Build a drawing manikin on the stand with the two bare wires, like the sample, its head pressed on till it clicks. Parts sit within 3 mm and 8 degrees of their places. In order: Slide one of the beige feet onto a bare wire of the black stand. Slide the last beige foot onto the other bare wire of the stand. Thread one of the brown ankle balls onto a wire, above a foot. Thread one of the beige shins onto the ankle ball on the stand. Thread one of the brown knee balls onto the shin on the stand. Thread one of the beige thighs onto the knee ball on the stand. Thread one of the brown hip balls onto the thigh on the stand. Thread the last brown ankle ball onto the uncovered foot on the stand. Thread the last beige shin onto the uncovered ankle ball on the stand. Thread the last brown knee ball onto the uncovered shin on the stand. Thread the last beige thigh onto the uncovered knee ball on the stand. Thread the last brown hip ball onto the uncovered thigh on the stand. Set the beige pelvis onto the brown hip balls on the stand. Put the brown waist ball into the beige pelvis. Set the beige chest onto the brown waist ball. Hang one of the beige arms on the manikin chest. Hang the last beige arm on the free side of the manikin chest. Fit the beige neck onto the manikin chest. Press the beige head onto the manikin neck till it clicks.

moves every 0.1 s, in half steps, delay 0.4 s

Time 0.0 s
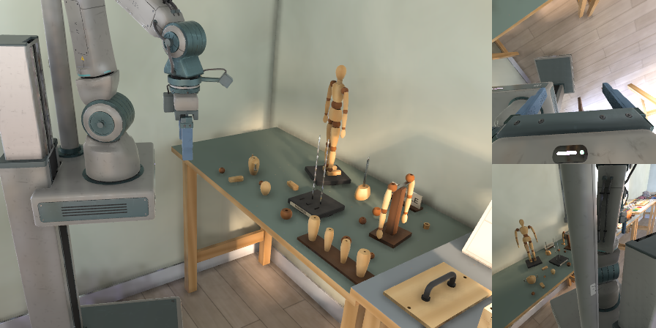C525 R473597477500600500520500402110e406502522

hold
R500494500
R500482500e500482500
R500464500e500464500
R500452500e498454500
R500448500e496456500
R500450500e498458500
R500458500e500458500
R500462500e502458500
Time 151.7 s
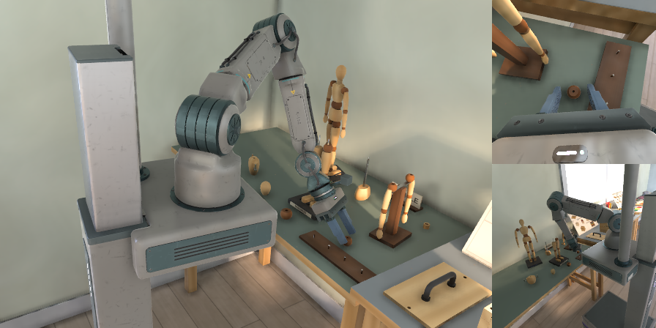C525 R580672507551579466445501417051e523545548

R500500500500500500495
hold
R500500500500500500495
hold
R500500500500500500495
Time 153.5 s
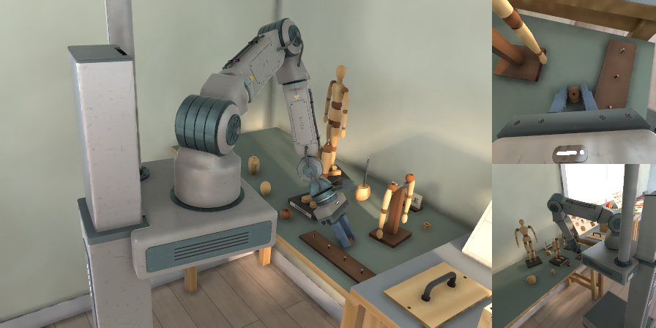C525 R581674506552579466445501417027e525547547

R490404531500496500500
R489402533500496500500e329512539
R488400538500494500500e326534535
R488400540498494498500e352530515
R489404536498496498500e384518499
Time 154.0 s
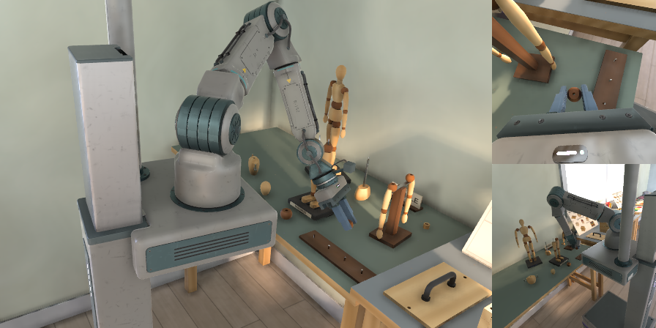C525 R580660509552579467446501416027e513536547

R488406540498496500500e406510491
R486410550498496500500e417508487
R482416558498494500500e425512487
R478428567
R476440579500496500500
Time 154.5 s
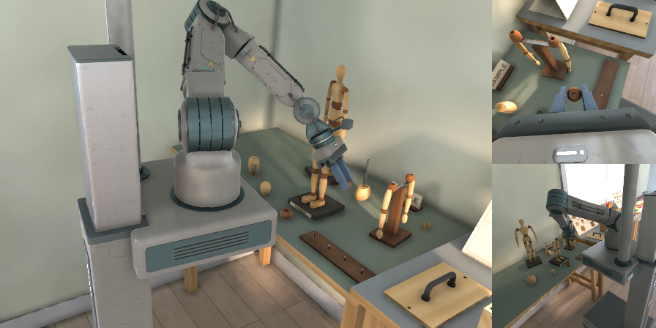C525 R577634519553579470450501413027e475538553

R474456589500494500500
R471470594500494500500
R471482596500496500500
R472490590500496500500e477534504
R481508566500496500500
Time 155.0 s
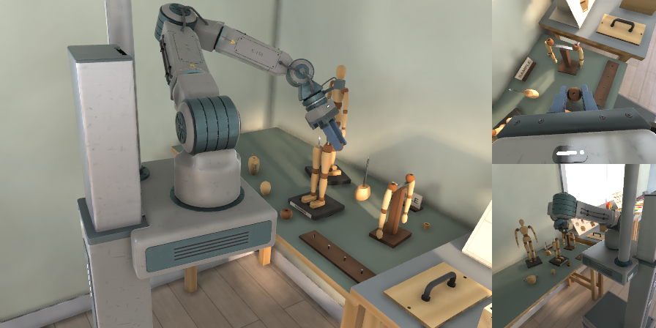C525 R571614535554579472454500411027e456541549

R488524538
R495522515
hold
hold
R500500500
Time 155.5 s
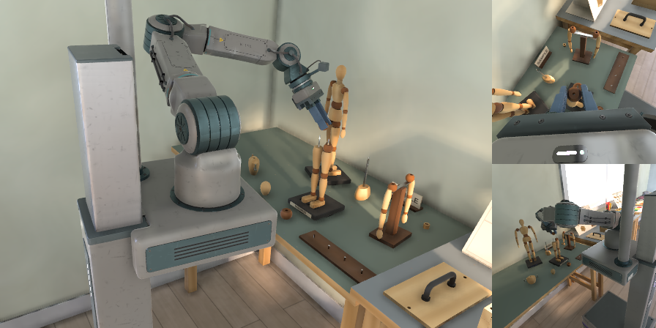C525 R564609558556579474457500410027e449549550

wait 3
R500502500
R500504500
R502508500
R502510500
R500512502
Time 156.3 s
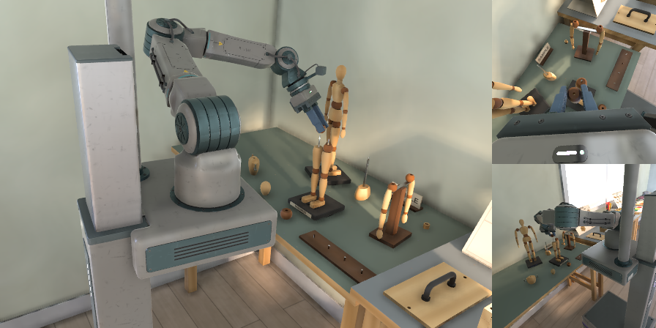C525 R564612560556579474458500409027e449550550

R500512502
R500510500
R500510498
R500512498
R500510500
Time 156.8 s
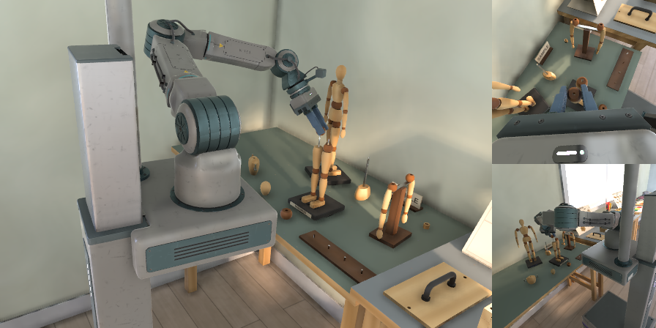C525 R564615561555579474458500409027e449551551

R500508500
R500504500
hold
hold
R500516500
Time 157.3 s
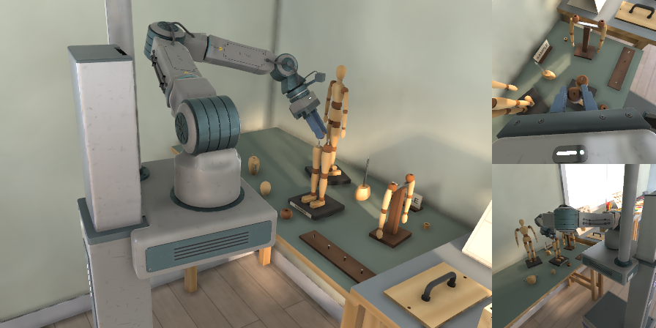C525 R564618561556579474458500409027e449553551

R500532500
R502532500
R500522500
R500510500
hold
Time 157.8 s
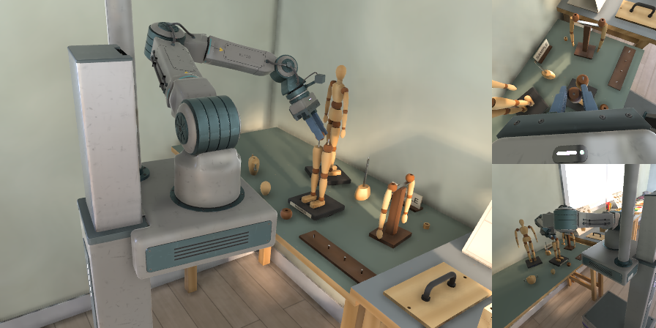C525 R564619561555579474458500409027e449553551

hold
R500500500500500500510
R500500500500500500507
hold
hold
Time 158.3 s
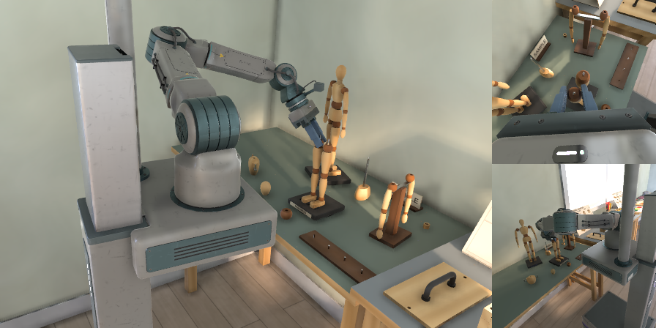C525 R564624561556579474458500409027e450556552

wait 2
R484478507
R468458516500498500500e471490484
R470448527503490505500e478466479
R485454534504480511495e502444482
R509470536505472515500
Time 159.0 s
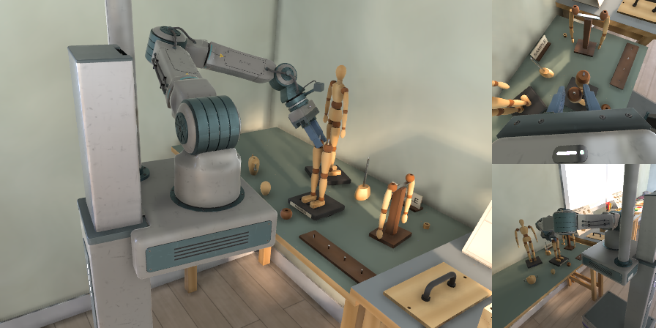C525 R564624561556579474458500409034e450556552

R526488532505468517496
R535500527504468519500
R538502526504468519500
R538502526502466519500
R538502522501466516500
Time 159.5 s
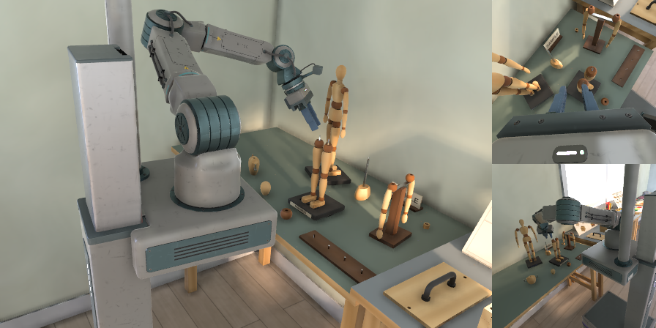C525 R560613569552584485473500404028e448545548

R542500516501466515500
R542500513501466515500e579466491
R543500509499464514500e579474491
R544502507498464512500
R545500501498464510500
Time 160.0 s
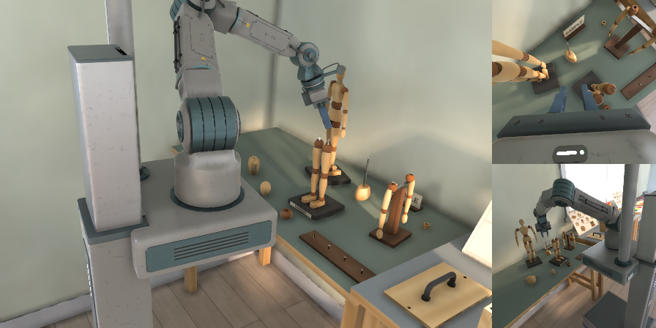C525 R570614576540592501503500400028e468529546

R545498499498462510500
R546500495496462507500
R548500495496464507500
R547500491497464505500
R549500489497462505500e561506490
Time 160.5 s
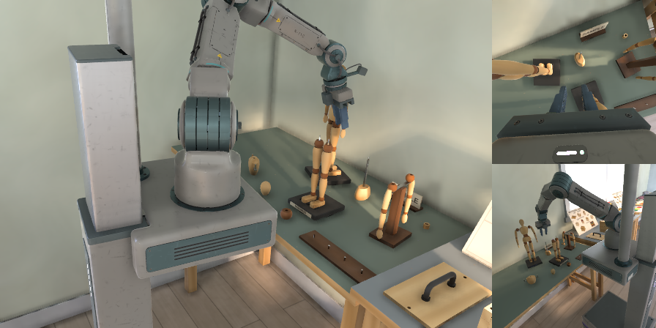C525 R582614577527596511535501406028e489522544

R547502487497462505500
R547504487497462504500
R547504487498462502500
R543504488498462500500
R539510489500464500500
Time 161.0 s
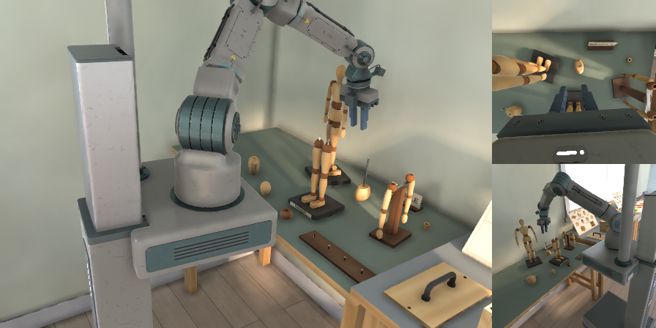C525 R594614575517597515565501424028e507521540

R536514491502464500500
R535518491502462498500
R532520492504462499500
R525522495507464497500e540516485
R524526495507464497500e537518487
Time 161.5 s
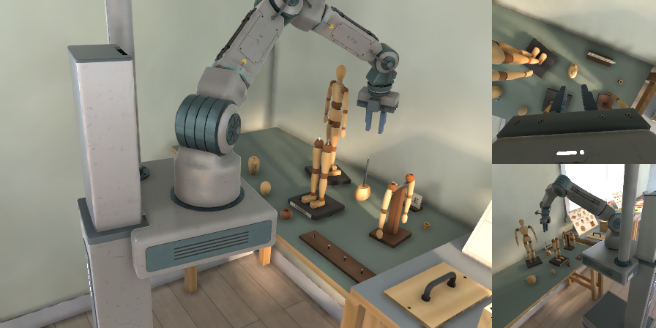C525 R606616572510598518587501450028e522524536

R519530498509464498500e540518484
R517532497510464500500e543518480
R513534498512464500500
R508536500512464500500
R504540501514464501500
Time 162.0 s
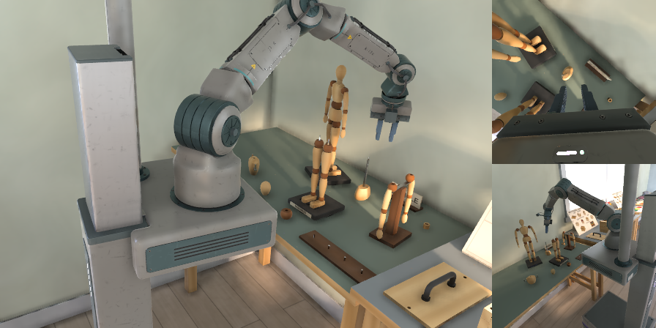C525 R613622571504597525598500482028e534528532

R502542500516466501500
R500544500516466503500
R497544504516466503500
R493546503517466505500
R494546501517466507500
